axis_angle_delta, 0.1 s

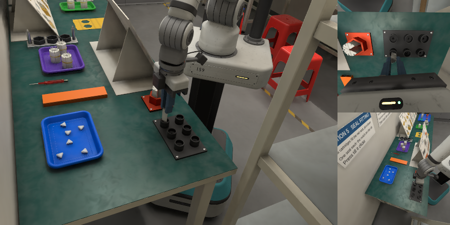R 472 -110 82, 0 -1 -100, 75 66 0, 15. Camera 1114 -19 579, -77 -10 -62, -20 97 10

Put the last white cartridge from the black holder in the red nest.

position: -0.4 -0.1 2.7; rotation: 0.00 0.01 1.00 3.8; gripper: 1.1
